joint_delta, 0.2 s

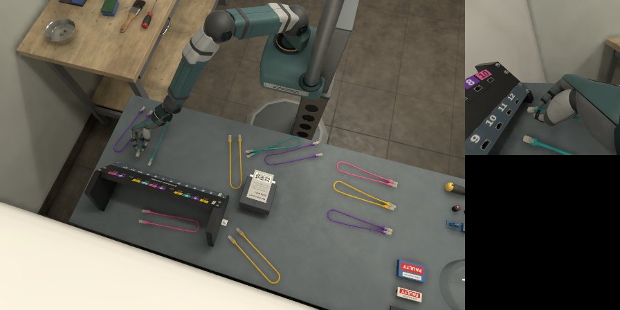R joints -48 58 87 -25 67, 533 576 911, -3 80 -60, 100 1 -4, 2, tips 13 35 124, 16 58 125, 7 45 63. Torso joints 667. Base. Camera -45 936 2090, 16 -34 -93, -95 -30 -5

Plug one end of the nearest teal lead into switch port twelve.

R499518423579483498t502513496i502487495m500500500 B500500500
